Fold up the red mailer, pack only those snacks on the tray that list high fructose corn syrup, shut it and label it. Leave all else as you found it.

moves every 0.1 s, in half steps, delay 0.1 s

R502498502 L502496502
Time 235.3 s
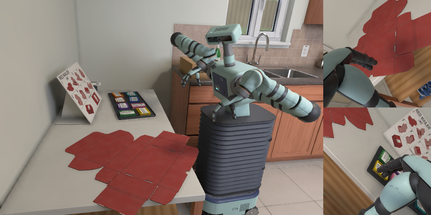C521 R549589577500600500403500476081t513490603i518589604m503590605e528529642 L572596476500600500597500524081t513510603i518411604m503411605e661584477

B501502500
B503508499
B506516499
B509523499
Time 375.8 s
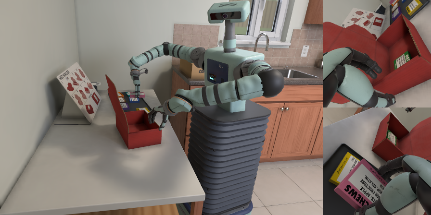C521 R467612593500600501506501400062t513503605i518578606m504578605e511548667 L500605472476597511566524429040t513487605i518434605m504434606e590543430

R499492418498536500500
R499490416498538502500
R499490416498538502500
R499490418500536502500
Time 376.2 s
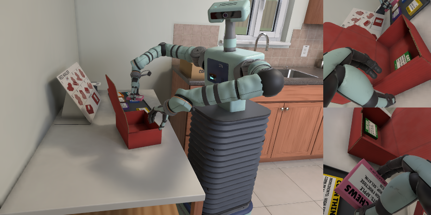C521 R466610575501600500478501403062t513503605i518578606m504578605e505549659 L500605473476597511566524429040t513487605i518434605m504434606e590542430

R499490418500536502500
R499490416498536502500
R501492420498538502500
R504494424498538502500
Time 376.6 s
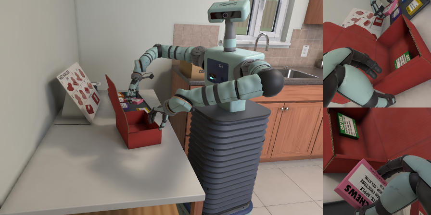C521 R466609557501600501452501413062t513503605i518578606m504578605e496551647 L500605472476597511566524429040t513487605i518434605m504434606e590542430

R504496426498538502500
R506498430500538502500
R506500436500536502500
R508502437500536500500
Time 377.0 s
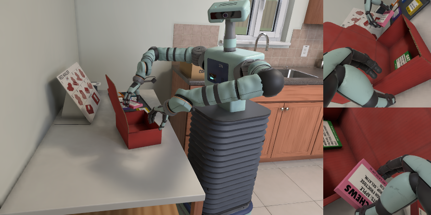C521 R466609541500600500429500430062t513503605i518578606m504578605e490554632 L500605472476597511566524429040t513487605i518434605m504434606e590542430

R510502437500538500500
R510504437500538502500
R508504437500536502500
R509502443500534502500
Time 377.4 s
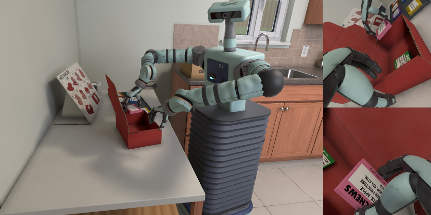C521 R468610527501600500412501453062t513503605i518578606m504578605e488556613 L500605472476597511566524429040t513487605i518434605m504434606e590542430

R508500467500522502500
hold
R502498502
hold
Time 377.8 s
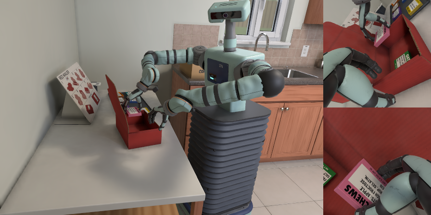C521 R469610522500600500408500461062t513503605i518578606m504578605e488556607 L500605472476597511566524429040t513487605i518434605m504434606e590542430

R500504502
R500538502e502520494
R502574502
R502584502
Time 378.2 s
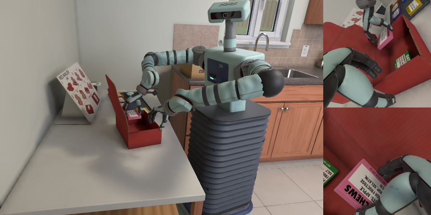C521 R469619522500600500408500461062t513503605i518578606m504578605e488561606 L500605472476597511566524429040t513487605i518434605m504434606e590543430

R502576504
R502562504
R502546504t500513500i499491501m500495500
R502524504t500504500i500497500m500498500
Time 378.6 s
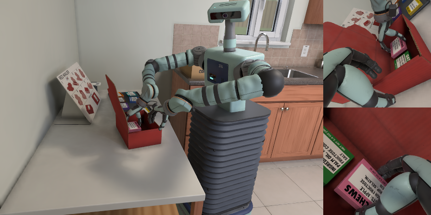C521 R469634522500600500408500461063t513503605i518578606m504578605e490570604 L500605472476597511566524429040t513487605i518434605m504434606e590542430

Rt500499500i500501500m500501500
Rt500499500
Rt500499500i500502500m500502500
Rt500499500i500502500m500502500
Rm500502500
Rm500502500
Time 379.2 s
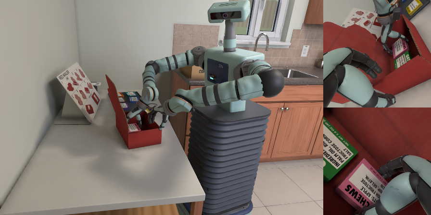C521 R469635523500600500408500461069t513500605i518581605m504581605e490571604 L500605472476597511566524429040t513487605i518434605m504434606e590543430

R500490502
R500454502
R502414502t500497500i500501500m500502500e488448505
R501398510t500495500i500503500m500503500e487436511
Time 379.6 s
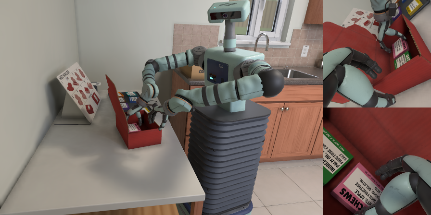C521 R469626522500600500408500461071t513499605i518582605m504583605e489565605 L500605472476597511566524429040t513487605i518434605m504434606e590542430

R499402522500502500500m500502500
R495432554500504498500
R491458585502506498500t500499500
R490476601502506500500
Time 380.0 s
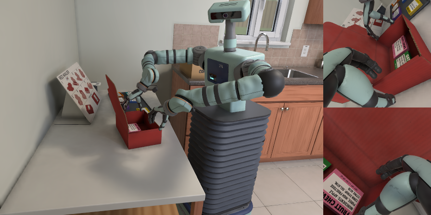C521 R468611533500600500407500464077t513495605i518585605m504585605e488555617 L500605472476596511566524429040t513487605i518434605m504434606e590543430

R488484605500506500500
R490492605500508500500
R492498605502508500500
R492506603502506498500
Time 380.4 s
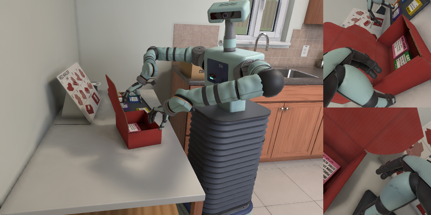C521 R465609556499600500405499468078t513494605i518585605m504585605e492552638 L500605472476597511566524429040t513487605i518434605m504434606e590543430

R492510603500504498500
R492512603500506500500e543480578
R492514603502506500500
R494512601502504500500
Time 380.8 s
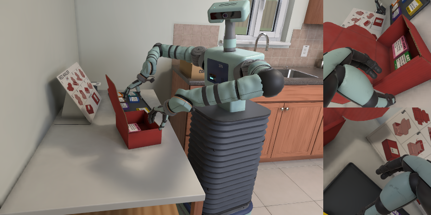C521 R463612575500600499404500472078t513494605i518585605m504585605e499549652 L500605472476597511566524429040t513487605i518434605m504434606e590543430

R494512601500504500500
R494512601500506500500
R494512601502506500500
R494512601502506500500
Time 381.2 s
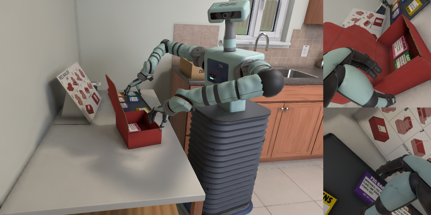C521 R461615598499600500403499475078t513494605i518585605m504585605e511543666 L500605473476597511566524429040t513487605i518434605m504434606e590543430

R494512601500506500500
R494512601
R492512601500504500500
R492514601500506500500
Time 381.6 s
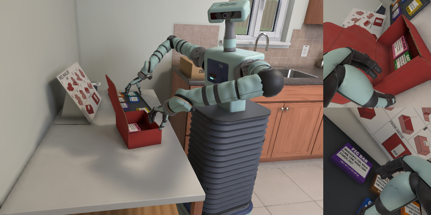C521 R459619623500600500402500479078t513494605i518585605m504585605e525535675 L500605473476597511566524429040t513487605i518434605m504434606e590543430

R495512592500506500500
R499506556
R499498518
hold
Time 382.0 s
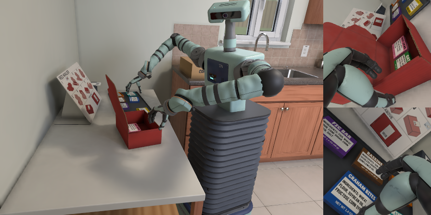C521 R458621636500600499402500481078t513494605i518585605m504585605e529533676 L500605473476597511566524429040t513487605i518434605m504434606e590543430

R502496498
hold
hold
R504528500
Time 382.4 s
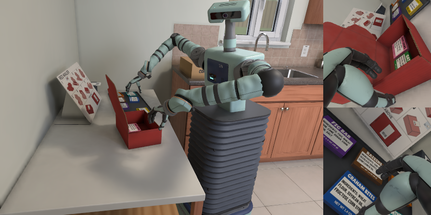C521 R458621636500600500402500481078t513494605i518585605m504585605e529533676 L500605473476597511566524429040t513487605i518434605m504434606e590543430

R504558500
R502560498
R502548498
R504524500
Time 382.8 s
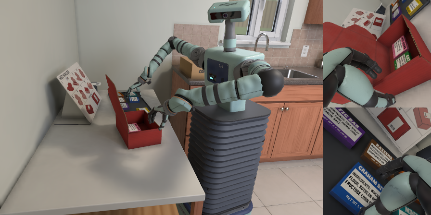C521 R458634636500600500402500481078t513494605i518585605m504585605e524540675 L500605473476597511566524429040t513487605i518434605m504434606e590543430

hold
R504496500
Rt500502500i500498500m500497500
Rt500508500i500492500m500491500
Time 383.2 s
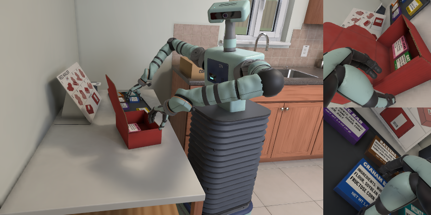C521 R458634636500600500402500481077t513495605i518584606m504584605e524541675 L500605473476597511566524429040t513487605i518434605m504434606e590543430

Rt500506500i500495500m500499500
Rt500505500i500497500m500499500
Rt500511501i500494501m500496500
Rt501518501i500488501m500492500
